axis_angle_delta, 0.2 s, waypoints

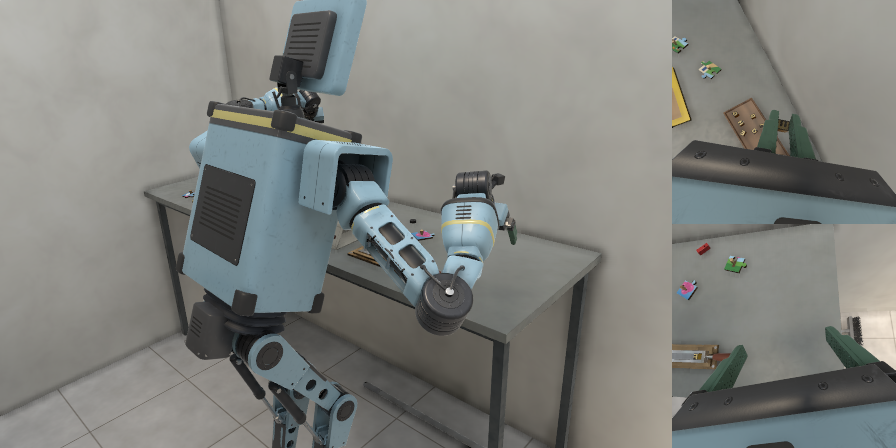R 399 -390 172, 58 16 -80, 27 -96 0, 110. L 630 641 286, 38 57 -73, 84 -54 1, 16. Base. Camera -663 -1087 701, 59 72 -36, 76 -65 -6

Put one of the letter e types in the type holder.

right position: 0.0 0.0 0.0
left position: 0.0 0.0 0.0; gripper: 0.8
base: -1.4 -2.8 -1.2
